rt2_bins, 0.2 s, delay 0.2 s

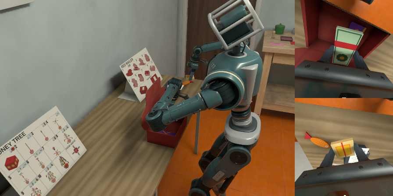R 363 -495 911, 20 6 -98, -33 94 -1, 59. L 357 56 912, 21 3 -98, -15 99 0, 60. Base. Camera -60 1284 1763, 35 -80 -49, -92 -38 -3

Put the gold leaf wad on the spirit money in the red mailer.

0 128 128 128 128 128 128 128 128 125 128 127 128 125 127 128 128 128
